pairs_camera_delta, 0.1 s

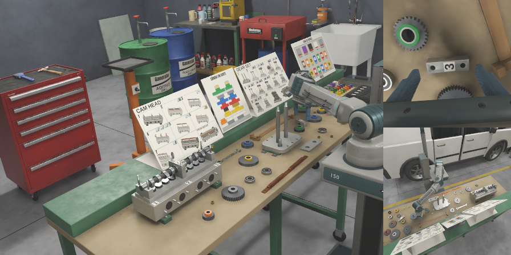R 611 -66 2166, 9 92 39, -41 -33 85, 88. Base. Camera 906, -9 -91 -40

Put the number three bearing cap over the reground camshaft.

position x=+0 y=+20 z=+10 | base forward=+0 left=+0 turn_left=+0.0
